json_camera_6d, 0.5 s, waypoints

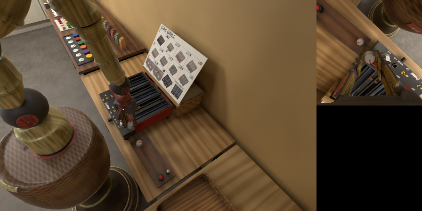R -146 94 924, 2 63 77, -97 -18 18, 34. Base. Camera 946, 0 -62 -78
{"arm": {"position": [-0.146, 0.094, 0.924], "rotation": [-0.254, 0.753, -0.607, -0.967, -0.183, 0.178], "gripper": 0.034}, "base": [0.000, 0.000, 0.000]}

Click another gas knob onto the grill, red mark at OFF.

{"arm": {"position": [-0.241, -0.003, 0.997], "rotation": [-0.815, 0.456, -0.356, -0.579, -0.637, 0.509], "gripper": 0.024}, "base": [0.000, 0.000, 0.000]}
